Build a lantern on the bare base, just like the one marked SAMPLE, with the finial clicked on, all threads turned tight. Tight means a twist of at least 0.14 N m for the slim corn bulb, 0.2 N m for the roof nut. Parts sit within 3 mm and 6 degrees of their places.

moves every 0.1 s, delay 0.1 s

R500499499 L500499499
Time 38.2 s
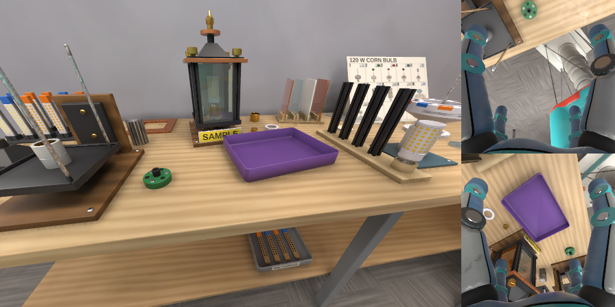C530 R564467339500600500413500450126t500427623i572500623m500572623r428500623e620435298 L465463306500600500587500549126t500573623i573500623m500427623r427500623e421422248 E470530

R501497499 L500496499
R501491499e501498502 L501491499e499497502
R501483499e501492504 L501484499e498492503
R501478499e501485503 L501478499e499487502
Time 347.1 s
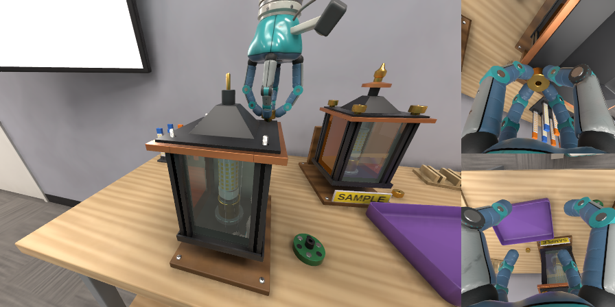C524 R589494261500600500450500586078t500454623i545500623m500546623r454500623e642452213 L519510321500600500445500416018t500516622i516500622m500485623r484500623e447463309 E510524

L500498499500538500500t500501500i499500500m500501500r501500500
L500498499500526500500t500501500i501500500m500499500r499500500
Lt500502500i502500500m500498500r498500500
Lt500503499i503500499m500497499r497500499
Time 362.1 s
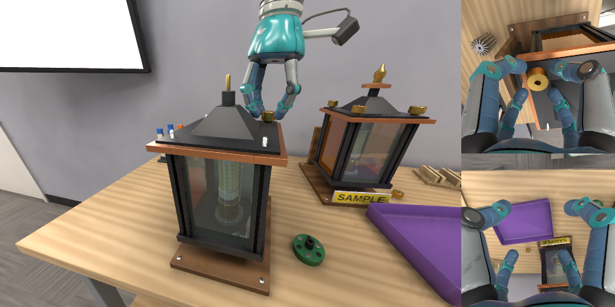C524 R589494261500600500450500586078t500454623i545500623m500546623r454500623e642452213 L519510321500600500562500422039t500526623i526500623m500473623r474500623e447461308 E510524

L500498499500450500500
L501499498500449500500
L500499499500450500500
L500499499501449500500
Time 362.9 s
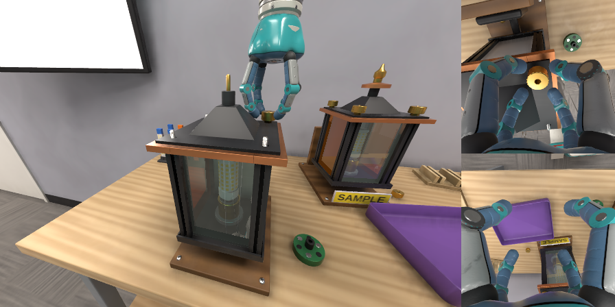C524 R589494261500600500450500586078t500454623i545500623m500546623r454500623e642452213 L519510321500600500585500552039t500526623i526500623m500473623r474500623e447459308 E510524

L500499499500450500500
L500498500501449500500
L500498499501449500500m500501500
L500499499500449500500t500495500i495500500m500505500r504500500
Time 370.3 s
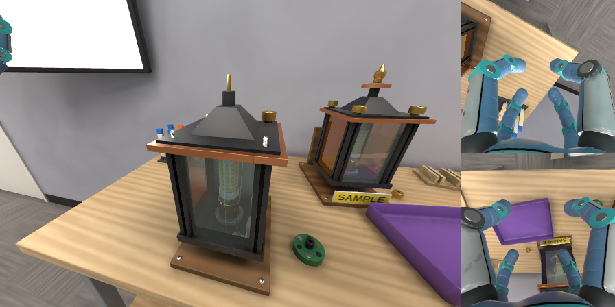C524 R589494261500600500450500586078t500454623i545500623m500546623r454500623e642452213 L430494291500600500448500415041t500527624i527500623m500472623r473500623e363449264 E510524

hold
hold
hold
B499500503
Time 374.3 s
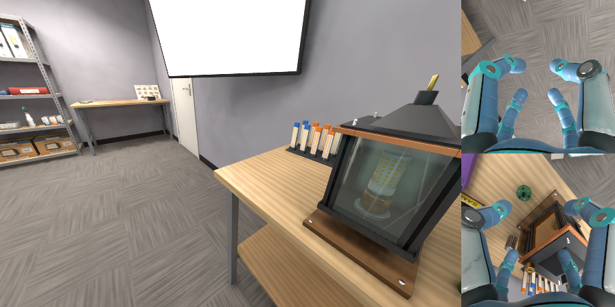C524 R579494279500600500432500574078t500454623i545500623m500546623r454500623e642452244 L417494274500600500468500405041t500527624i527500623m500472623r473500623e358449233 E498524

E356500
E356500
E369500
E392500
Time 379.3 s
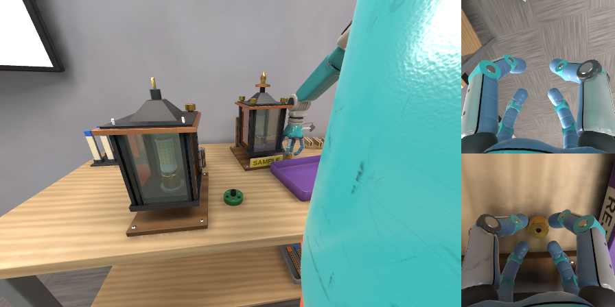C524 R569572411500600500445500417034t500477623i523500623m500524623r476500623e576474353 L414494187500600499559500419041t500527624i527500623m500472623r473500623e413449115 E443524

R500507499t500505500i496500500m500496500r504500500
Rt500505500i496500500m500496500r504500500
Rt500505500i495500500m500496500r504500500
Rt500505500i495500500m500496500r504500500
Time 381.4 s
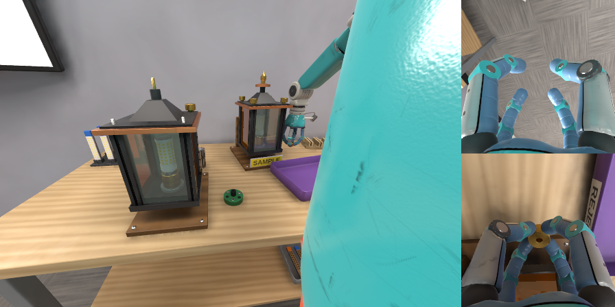C524 R569551411500600500445500417018t500487622i514500622m500519623r484500622e581462350 L414494187500600499559500419041t500527624i527500623m500472623r473500623e413449115 E443524

R498445496t500528478i462501465m500457460r540501463
R497445496i462501465r540501463
R497444496i462501465r540501462
R496445494499499500500i462501465m499457460r540501462
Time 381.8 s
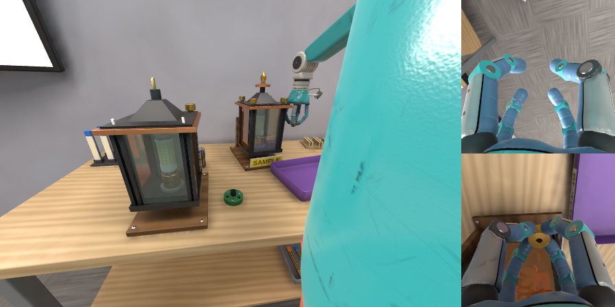C524 R568530409500600500445500416018t500488622i513500622m500519623r484500622e587451344 L414494187500600499559500419041t500527624i527500623m500472623r473500623e413449115 E443524

R493446491500498500500i462501465m499457460r540501462
R489449488500497500500i462501466m499457460r540501462
R482456481499496500500i462502466m499457460r540501462
R475464475499496500500i462502466m499457460r540502462
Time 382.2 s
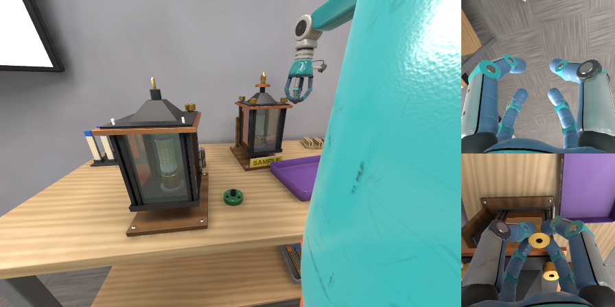C524 R560507402500600500450500414018t500488622i513500622m500519623r484500622e591444338 L414494187500600499559500419041t500527624i527500623m500472623r473500623e413449115 E443524

R467476470500495500500i463502466m499457460r540502463e508496491
R462486467500493500500i463502466m499457460r540502462
R459492467500492500500i463502466m499457460r540502462
R458496467500492500500i463502466m499457460r540502462
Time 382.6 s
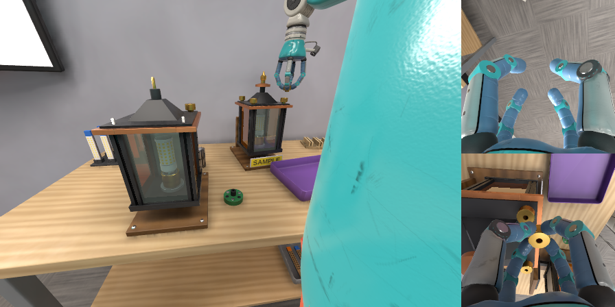C524 R543501388500600501459501409018t500488622i513500622m500519623r484500622e593443335 L414494187500600499559500419041t500527624i527500623m500472623r473500623e413449115 E443524

R456497468499492501500i463502466m499457460r540502462
R456496470499492501500i463502466m499457459r540502462
R456496471500492500500i463502466m499457459r540502462
R454496472500492500500t499527479i463502466m499457459r540502461
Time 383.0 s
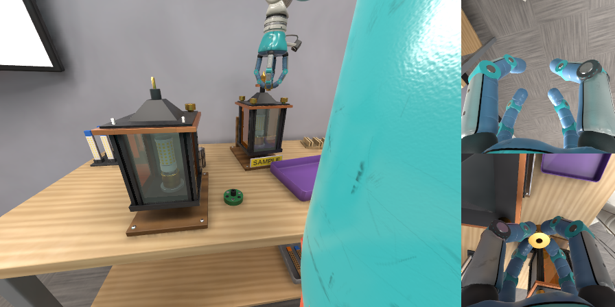C524 R526500376500600500469500405018t500488622i513500622m500519623r484500622e589445340 L414494187500600499559500419041t500527624i527500623m500472623r473500623e413449115 E443524

R453496474500492500500i463502466m499457459r540502461
R452497475500492500500i463503466m499457458r541502461
R451497477499492501500t499527479i463503466m499457458r540502461
R451496479499492501500t499527479i463503466m499457458r541502461e459512521
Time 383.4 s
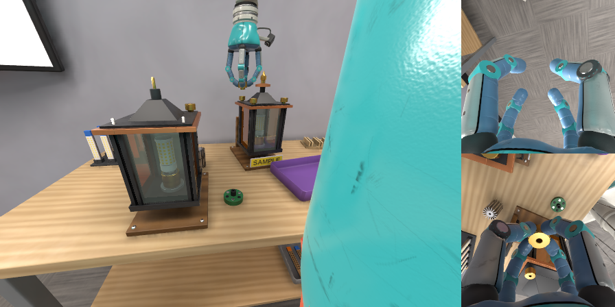C524 R501499364500600500483500401017t500488622i514500622m500518622r484500622e575452350 L414494187500600499559500419041t500527624i527500623m500472623r473500623e413449115 E443524

R451495480500493500500t499527479i463503467m499457459r541502461
R450496481500493500500i463503467m498457460r541502461
R450497482500492500500t499527480i463503467m498457459r541502461
R449496484500491501500t499527480i463503467m498457459r541502461
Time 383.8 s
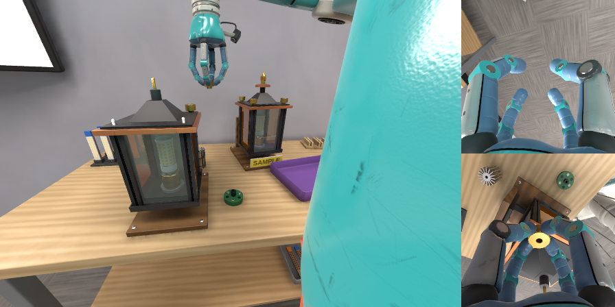C524 R479498356500600500495500400017t500488622i514500622m500518622r484500622e553457357 L414494187500600499559500419041t500527624i527500623m500472623r473500623e413449115 E443524

R449496485500492501500t499527480i463503467m498457459r541503461
R449498486500493500500t499527480i463503467m498457458r541503460
R450506489500493500500t499527480i463503467m498457458r541503460
R453514491500493501500t499527480i463503467m498457459r541503460e456507492
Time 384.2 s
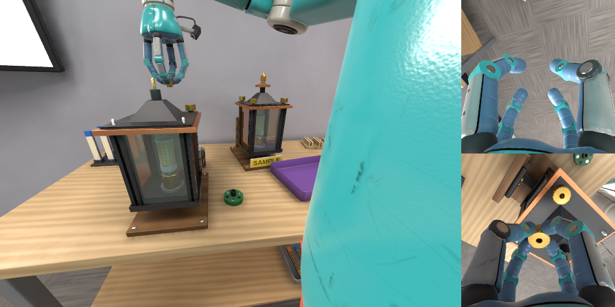C524 R459499351501600500505500400017t500488622i514500622m500518622r484500622e529461357 L414494187500600499559500419041t500527624i527500623m500472623r473500623e413449115 E443524

R461515493500495501500t499527480i463503467m498457459r541503460
R472512495500496500500t499526480i463503467m498457458r541503460
R486507497t499526480i463503467m498457458r541503460
Rt499526480i463503467m498457458r541503460
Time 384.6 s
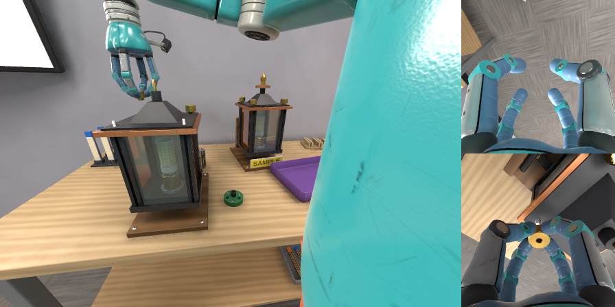C524 R446505349501600499511499401018t500488622i514500622m500518622r484500622e517464354 L414495187500600499559499419041t500527624i527500623m500472623r473500623e413449115 E443524

R501498500501500501500t499526481i463503468m498457459r541503461
Rt499526481i463503468m498457459r541503460
R501500500t499526481i463503468m498457458r541503460
R501506499t499526481i463504468m498457458r541503460
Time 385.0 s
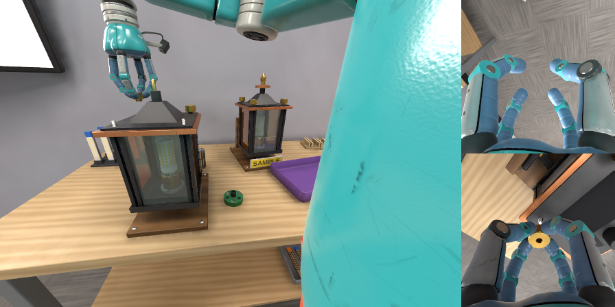C524 R445506349500600500511500401018t500488622i514500622m500518622r484500622e517464354 L414495187500600499559500419041t500527624i527500623m500472623r473500623e413449115 E443524

R501511498t499526481i463504468m498457458r541503460
R500511499t499526481i464504468m498457458r541503460
R500508499t499526481i464504468m498457458r541503460
R501506499t499526481i464504468m498457458r541503459
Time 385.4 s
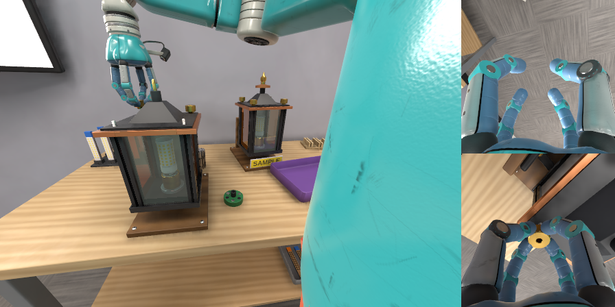C524 R445510349500600500511500401017t500488622i514500622m500518622r484500622e517466354 L414495187500600499559500419041t500527624i527500623m500472623r473500623e413449115 E443524

R501505500t499526481i464504469m498457459r541503460
R501506500t499526482i464504469m498457460r540503461
Rt499526482i464504469m498458460r540503461
Rt499526482i464504469m498458460r540503461
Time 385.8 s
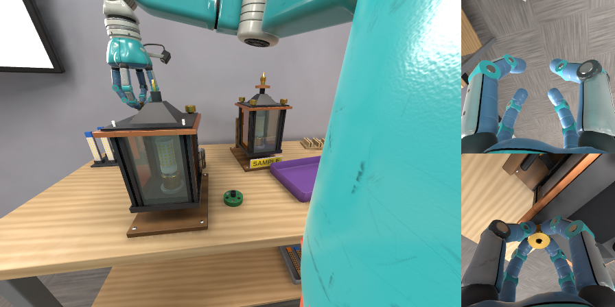C524 R445511349499600500511500401017t500487622i514500622m500518622r484500622e517467354 L414495187500600500559500419041t500527624i527500623m500472623r473500623e413449115 E443524

Rt499526481i464504469m498458460r540503461
R501504500t499526481i464504469m498458460r540503461
R501499500t499526481i464504469m498458460r540503461
R501492500t499526481i464504469m498458460r540503461
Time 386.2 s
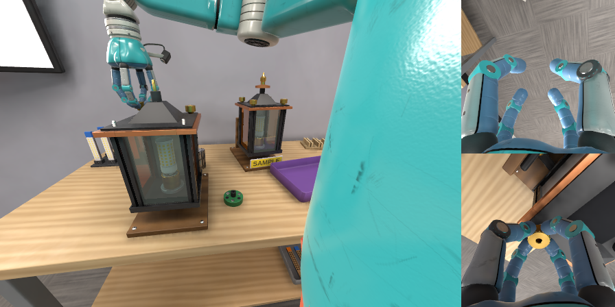C524 R445510349500600500511500401017t500487622i514500622m500518622r484500622e517466354 L414495187500600499559500419041t500527624i527500623m500472623r473500623e413449115 E443524

R501485500t499526481i464504469m498458460r540503461
R501480499t499526482i464504470m498458460r540503461
R501486499t499526482i464504470m498458460r540504461
Rt499526482i464504470m498458460r540504461
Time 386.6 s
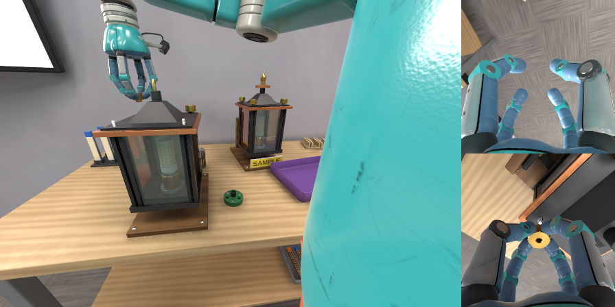C524 R445505349500600500511500401018t500487622i514500622m500518622r484500622e517464354 L414495187500600499559500419041t500527624i527500623m500472623r473500623e413449115 E443524

Rt499526482i464504470m498458460r540504461
Rt499526482i464504470m498458460r540504461
Rt499526482i464504470m498458460r540504461
Rt499526482i464505470m497458460r540504461
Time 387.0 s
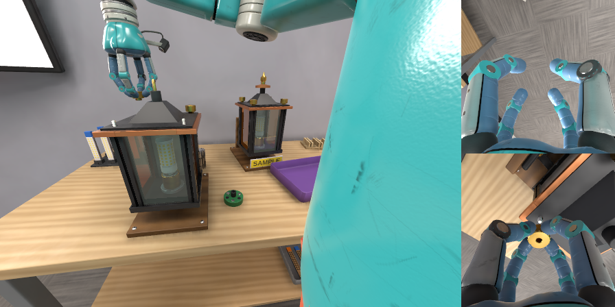C524 R445505349500600500511500401018t500487622i514500622m500518622r484500622e517464354 L414495187500600499559500419041t500527624i527500623m500472623r473500623e413449115 E443524

Rt499526482i464505470m497458460r540504461
R501499499t499526482i464505470m497458460r540504461
Rt499525482i464505470m497458460r540504461
R501498499t499525482i464505470m497458460r540504461
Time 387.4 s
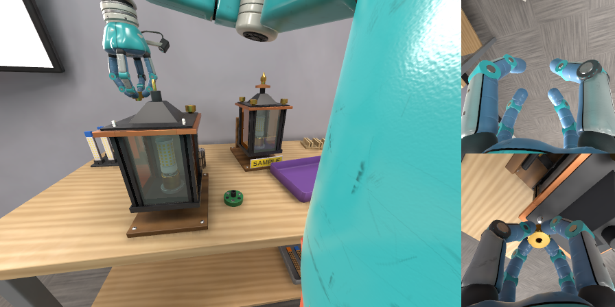C524 R445505349500600500511500401018t500487622i514500622m500518622r484500622e517464354 L414495187500600499559500419041t500527624i527500623m500472623r473500623e413449115 E443524

Rt499525482i464505470m497458460r540504461
Rt499525482i464505470m497458460r540504460
R501503499t499525482i464505470m497458460r540504460
R501511499t499525482i464505470m497458460r540504460
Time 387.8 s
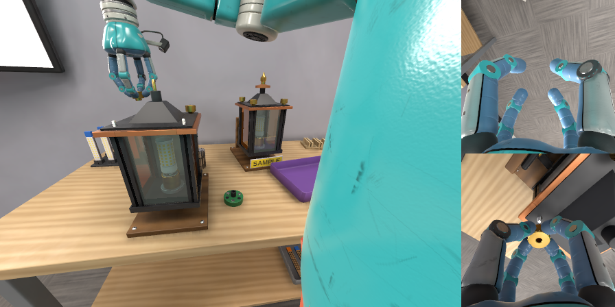C524 R446505349500600500511500401018t500487622i514500622m500518622r484500622e517464354 L414495187500600499559500419041t500527624i527500623m500472623r473500623e413449115 E443524

R501514499t499525482i464505470m497458460r540504460
R500510499t499525482i464505470m497458460r540504460
R500507500t499525482i464505470m497458460r540504460
R501506500t499525482i464505470m497458460r540504460
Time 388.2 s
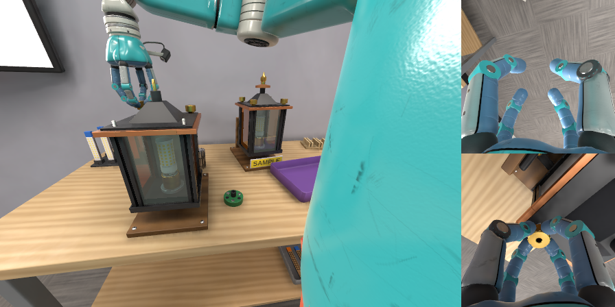C524 R446511349500600500511500401018t500487622i514500622m500518622r484500622e517467354 L414495187500600499559500419041t500527624i527500623m500472623r473500623e413449115 E443524

R501504499t499525482i465505470m497458460r540504460
Rt499525482i465505470m497458460r540504460
Rt499525482i465505470m497458460r540504460
Rt499525482i465505470m497458460r540504460
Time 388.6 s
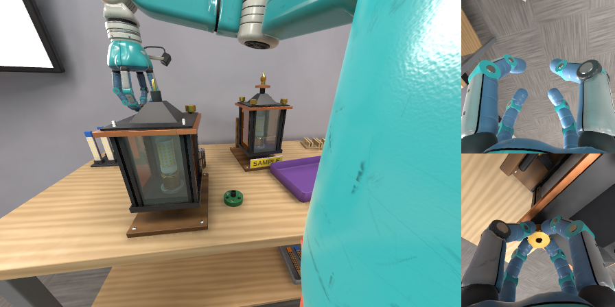C524 R446512349500600500511500401018t500487622i514500622m500518622r484500622e518468354 L414495187500600499559500419041t500527624i527500623m500472623r473500623e413449115 E443524

Rt499525482i465505471m497458460r540504460
R500499500500507500500t499523485i467506475m497460464r538505464
R500499500500520500500t499521487i469506478m496461468r537505468e500497500 Le501500500
R500499500500533500500t499519488i471506479m496462469r536505469
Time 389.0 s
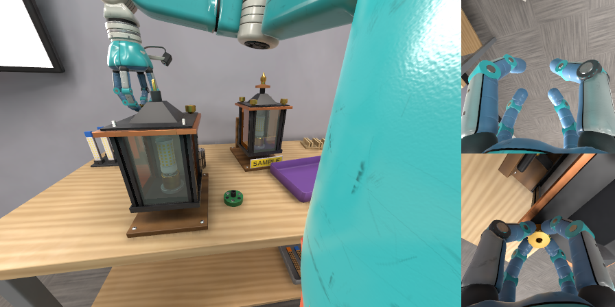C524 R446512349500600500490500400018t500487622i514500622m500518622r484500622e517466354 L414494187500600499559500419041t500527624i527500623m500472623r473500623e413448115 E443524

R500499500500544500500t499519489i472507481m496463471r535505471
R500499500500550500500t499518489i473507481m496464472r534506472
R500499500500552501500t499518490i473507482m496464473r533506473
R500500500500552501500t499517489i473507482m496465473r533506473e500496500
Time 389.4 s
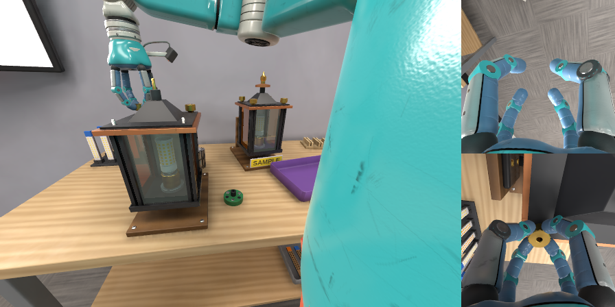C524 R446511348500600500432500427018t500486623i515500622m500518622r484500621e518466354 L414494187500600499559500419041t500527624i527500623m500472623r473500623e413448115 E443524

R500500501500552500500t499517490i473507482m496465474r532506474
R500499500500552500500t499517490i472507482m496465474r533506472
R500499500500552500500t499517490i472507481m496466474r533505472
R500499501500552501500t499517490i472507481m496466474r532506473
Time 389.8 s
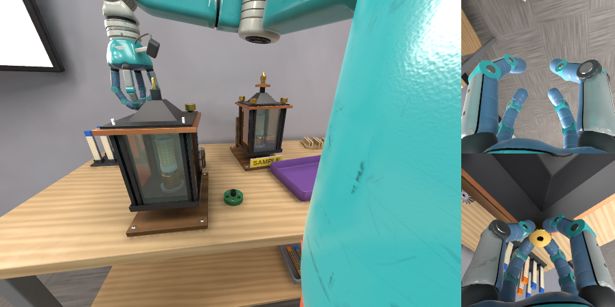C524 R446511348500600500400501506018t500486623i517500623m500518622r486500621e518465354 L414494187500600499559500419041t500527624i527500623m500472623r473500623e413448115 E443524

R499499501500552501500t499517490i471507481m496466474r532506474
R499499501500552500500t499517490i471507481m496466474r531506474
R499499501501552500500t499517491i470507481m497466474r531506475e499496499
R499499502501552500500t499517490i470507481m497466474r531506475
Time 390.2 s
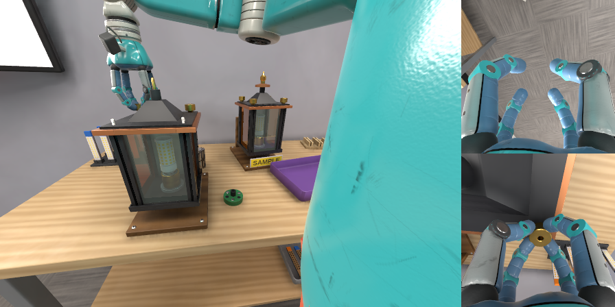C524 R446510348500600500434500575018t500486623i517500623m500518622r486500621e518463354 L414493187500600499559500419041t500527624i527500623m500472623r473500623e413447115 E443524

R499499502500552501500t499517490i470507481m497466474r531506476
R499499503500553501500t499517490i470507481m497466474r531506476
R500499503501552500500t499517490i470507481m497466474r530506476
R500499503501552499500t499517490i470507480m497465473r531506475e501497500
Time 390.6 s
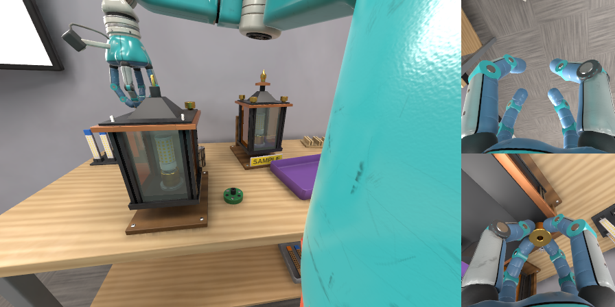C524 R446510348500600499497501600018t500486623i517500623m500517622r486500621e518463354 L414493187500600500559500419041t500527624i527500623m500472623r473500623e413448115 E443524

R500499504501552500500t499517490i470507480m497466474r531506475
R501500504501552500500t499517490i470507480m497466475r531506476
R501499504500552500500t499518490i470507480m497466475r529506477
R501500504500548499500t500509496i483502492m498481490r516502491e502497500
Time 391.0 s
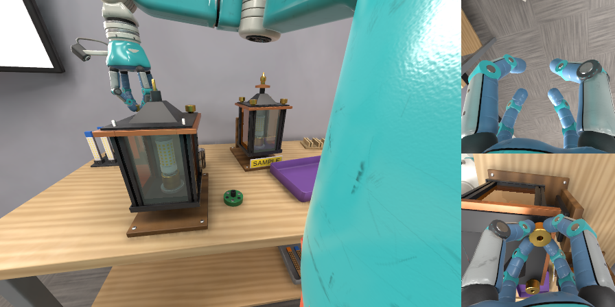C524 R445512348500600499569501572018t500486623i517500623m500518622r486500621e518465354 L414495187500600499559500419041t500527624i527500623m500472623r473500623e413448115 E443524

R502500504500539499500t500499500i499500500m500499500r501500500e501495500 Le499504500
R502500504501519500500t500499500i502500500m500501500r499500500
R503500503501492500500t500498500i503500500m500502500r499500500
R502499502500469499500t500497499i504500500m500503500r498500499
